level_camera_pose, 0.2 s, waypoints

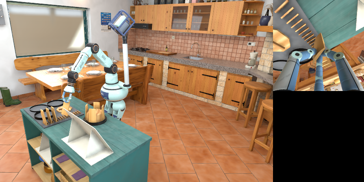R -625 709 1634, -21 94 -28, -22 -33 -92, 6, tips 0 -14 147, 7 7 144, -6 7 145. Base. Camera 897, 1 34 94, 100 -3 0
R344677658479594472478467408006t500500500i500500500m500500500 B500500500

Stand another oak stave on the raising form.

R351677656482594470511472405000t500514493i491492494m510491493
